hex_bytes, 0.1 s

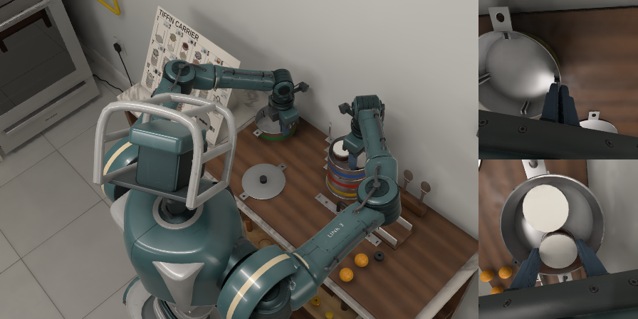R 213 1229 944, 0 100 2, 73 -1 69, 55. L 11 1318 1142, 0 100 0, 44 0 -90, 4. Base. Camera 1378, -8 78 62, 99 10 0

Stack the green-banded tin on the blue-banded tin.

8018017B48087F28036877FE80277A800800800FFF800800800
